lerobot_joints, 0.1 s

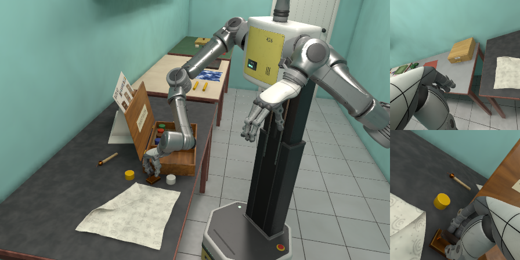R joints 57 11 -92 66 46 -95 148, 616 -61 47, -6 0 -100, 32 -95 -2, 22, tips 15 30 134, 26 68 136, 7 69 136, -11 43 72. L joints 11 70 14 134 66 -94 39, 504 449 485, 0 0 -100, -100 0 0, 104, tips 9 10 133, 25 -112 135, 7 -113 135, -11 -113 131. Torso joints 921. Base. Camera 1078 996 868, -48 -75 -46, -86 51 6
{"right_j1.pos": 57.4, "right_j2.pos": 10.7, "right_j3.pos": -91.5, "right_j4.pos": 65.6, "right_j5.pos": 46.3, "right_j6.pos": -94.6, "right_j7.pos": 147.6, "right_grip.pos": 21, "right_thumb_x.pos": 15.2, "right_thumb_y.pos": 30.4, "right_thumb_z.pos": 134.5, "right_index_x.pos": 25.7, "right_index_y.pos": 68.3, "right_index_z.pos": 135.7, "right_middle_x.pos": 6.7, "right_middle_y.pos": 69.0, "right_middle_z.pos": 135.6, "right_ring_x.pos": -10.7, "right_ring_y.pos": 43.4, "right_ring_z.pos": 71.8, "left_j1.pos": 10.6, "left_j2.pos": 69.8, "left_j3.pos": 14.4, "left_j4.pos": 134.4, "left_j5.pos": 66.3, "left_j6.pos": -94.0, "left_j7.pos": 39.2, "left_grip.pos": 100, "left_thumb_x.pos": 8.8, "left_thumb_y.pos": 9.9, "left_thumb_z.pos": 133.1, "left_index_x.pos": 24.9, "left_index_y.pos": -112.5, "left_index_z.pos": 134.8, "left_middle_x.pos": 6.5, "left_middle_y.pos": -112.6, "left_middle_z.pos": 135.3, "left_ring_x.pos": -11.3, "left_ring_y.pos": -113.3, "left_ring_z.pos": 131.3, "t1.pos": 920.7, "forward.pos": 0.0, "left.pos": 0.0, "turn_left.pos": 0.0}

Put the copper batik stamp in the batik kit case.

{"right_j1.pos": 57.4, "right_j2.pos": 10.7, "right_j3.pos": -91.5, "right_j4.pos": 65.6, "right_j5.pos": 46.3, "right_j6.pos": -94.6, "right_j7.pos": 147.6, "right_grip.pos": 12, "right_thumb_x.pos": 15.9, "right_thumb_y.pos": 34.9, "right_thumb_z.pos": 134.6, "right_index_x.pos": 25.7, "right_index_y.pos": 62.2, "right_index_z.pos": 135.7, "right_middle_x.pos": 6.7, "right_middle_y.pos": 63.4, "right_middle_z.pos": 135.6, "right_ring_x.pos": -10.7, "right_ring_y.pos": 44.2, "right_ring_z.pos": 71.3, "left_j1.pos": 10.6, "left_j2.pos": 69.8, "left_j3.pos": 14.4, "left_j4.pos": 134.4, "left_j5.pos": 66.3, "left_j6.pos": -94.0, "left_j7.pos": 39.2, "left_grip.pos": 100, "left_thumb_x.pos": 8.8, "left_thumb_y.pos": 9.9, "left_thumb_z.pos": 133.1, "left_index_x.pos": 24.9, "left_index_y.pos": -112.5, "left_index_z.pos": 134.8, "left_middle_x.pos": 6.5, "left_middle_y.pos": -112.6, "left_middle_z.pos": 135.3, "left_ring_x.pos": -11.3, "left_ring_y.pos": -113.3, "left_ring_z.pos": 131.3, "t1.pos": 920.7, "forward.pos": 0.0, "left.pos": 0.1, "turn_left.pos": 0.0}
